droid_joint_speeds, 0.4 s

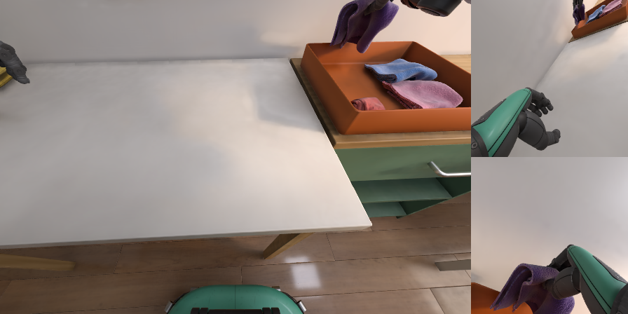R joints 131 55 -106 81 28 -34 74, 818 -345 971, 70 -9 -71, 71 -9 70, 4, tips 13 34 125, 21 53 126, 1 52 128, -13 48 122, -28 49 110. L joints 15 80 37 106 103 -79 -17, 516 401 927, 12 -9 -99, -84 52 -15, 40, tips 15 -20 124, 21 -74 125, 4 -74 125, -13 -75 122, -28 -77 109. Torso joints 80. Base. Head 0 32. Camera 246 0 1085, 59 0 -81, 0 -100 0

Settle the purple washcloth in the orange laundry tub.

[-0.18, 0.03, 0.03, 0.03, -0.33, 0.03, 0.28, 1.00, 0.000, 0.000, 0.000, 0.000, 0.000, 0.000, 0.000, 0.000, 0.000, 0.000, 0.000, 0.000, 0.000, 0.000, 0.000, 0.00, -0.01, 0.01, -0.01, 0.00, -0.01, -0.01, 0.58, 0.000, 0.000, 0.000, 0.000, 0.000, 0.000, 0.000, 0.000, 0.000, 0.000, 0.000, 0.000, 0.000, 0.000, 0.000, 0.000, 0.000, 0.000, 0.000, 0.00, 0.00]
